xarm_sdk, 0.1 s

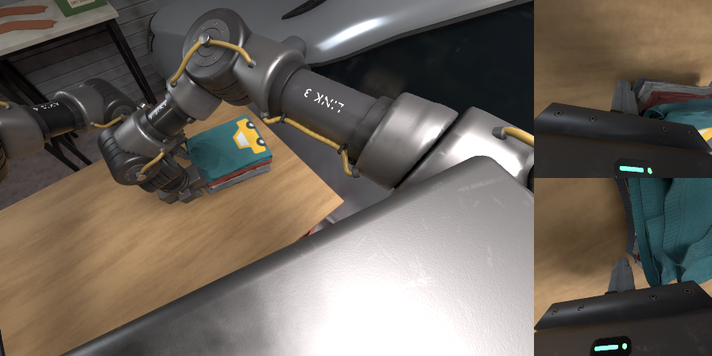R 471 20 18, 14 -22 -96, 1 -97 23, 0. L 617 18 17, 4 -34 -94, 1 -94 34, 0. Base. Head -25 60. Camera 111 -28 633, 45 -21 -87, -42 -91 0
right.set_servo_cartesian([470.8, 20.2, 17.6, 166.7, -7.8, 2.3])
right.set_gripper_position(0)
left.set_servo_cartesian([616.6, 18.0, 16.8, 160.0, -1.9, 1.3])
left.set_gripper_position(0)
base.move(0.0, 0.0, 0.0)
head.move(-25.1, 60.0)

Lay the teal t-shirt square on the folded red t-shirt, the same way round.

right.set_servo_cartesian([471.1, 13.6, 17.4, 166.7, -7.8, 3.3])
left.set_servo_cartesian([617.3, 14.5, 16.6, 160.0, -1.9, 2.2])
